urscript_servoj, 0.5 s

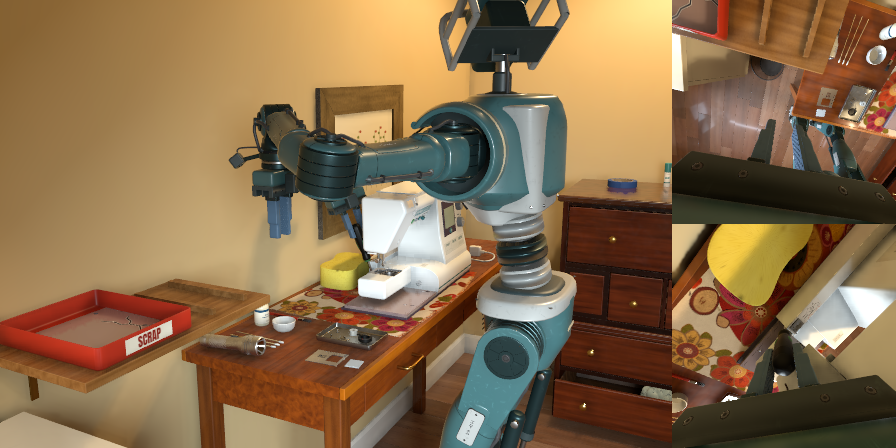R joints 80 36 -92 63 -93 98 -118, 519 -301 947, -29 -15 -95, -51 -82 28, 25. L joints 91 77 -79 123 96 -99 46, 359 328 1095, 1 0 -100, 1 -100 0, 24. Torso joints 470. Base. Camera -365 1397 1382, 48 -85 -21, -87 -49 -2
servoj([1.4033, 0.6198, -1.6128, 1.1054, -1.6222, 1.7152, -2.0672]) # right
rq_move(196) # right
servoj([1.5836, 1.3478, -1.3784, 2.1395, 1.6836, -1.7341, 0.8078]) # left
rq_move(199) # left
set_torso([0.470])
set_base([0.000, 0.000, 0.0000])

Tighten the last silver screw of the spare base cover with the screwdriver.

servoj([1.3998, 0.6168, -1.6197, 1.1048, -1.6219, 1.7091, -2.8656]) # right
rq_move(254) # right
rq_move(198) # left
